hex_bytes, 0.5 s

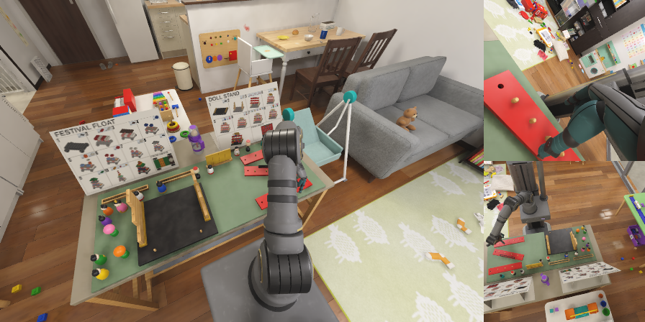R 229 657 457, -19 98 -9, 45 1 -89, 52, tips 13 -5 105, 13 83 106, 5 37 62. Base. Camera 729, 0 74 67, 100 0 0

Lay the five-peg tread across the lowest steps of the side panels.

7197A491B8008008005A1800800800800800800800800800800800800
